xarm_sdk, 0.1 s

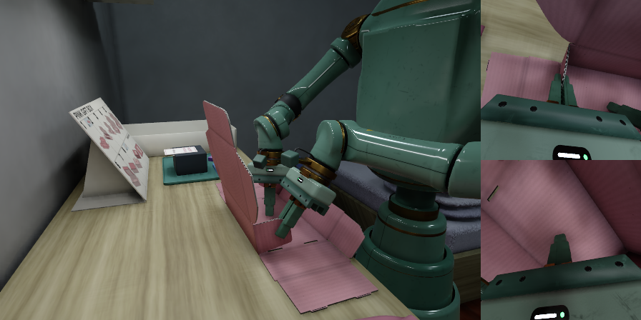R 437 -15 17, 8 20 -98, 91 -42 -1, 0. L 468 128 50, 54 2 -84, 3 -100 0, 3. Base. Camera 673 585 355, -25 -92 -30, -96 26 -1
right.set_servo_cartesian([437.3, -15.0, 16.6, -179.4, -12.2, 65.2])
right.set_gripper_position(0)
left.set_servo_cartesian([468.0, 127.7, 50.0, 179.9, -32.7, 1.9])
left.set_gripper_position(23)
base.move(0.0, 0.0, 0.0)

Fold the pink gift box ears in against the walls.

right.set_servo_cartesian([439.8, -15.4, 10.3, -179.3, -12.2, 65.2])
right.set_gripper_position(7)
left.set_servo_cartesian([462.9, 126.1, 29.5, 180.0, -29.9, 0.8])
left.set_gripper_position(6)
base.move(0.2, 0.1, 0.0)
